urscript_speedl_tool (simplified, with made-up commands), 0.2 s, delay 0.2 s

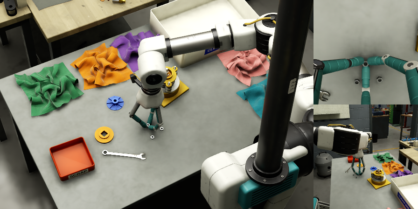R 54 1456 930, 0 100 0, 98 0 19, 6, tips 0 -10 199, 8 5 199, -8 5 199. Base. Camera 1468, 5 82 57, 100 -6 0

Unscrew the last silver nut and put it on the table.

speedl(in_tool([0.000, 0.000, 0.000, 0.00, 0.00, 0.00]), a=5)
rq_move(240)
set_thumb([0.000, -0.016, 0.001])
set_index([0.006, 0.001, -0.005])
set_middle([-0.012, 0.007, -0.004])
set_base([0.000, 0.000, 0.00])
